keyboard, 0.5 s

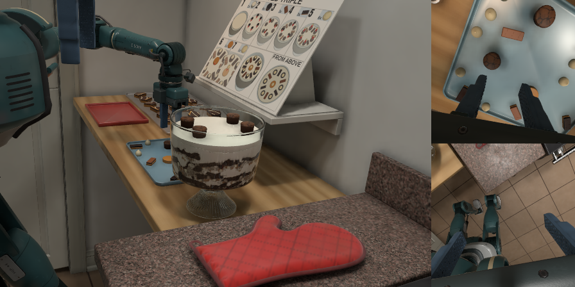R -171 92 582, 0 100 1, 10 1 -99, 110. L -106 405 1209, 0 100 0, 64 0 -77, 46. Camera 487, 2 35 94, 100 -7 0

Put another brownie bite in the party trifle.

L> a3 f26 w24 q1
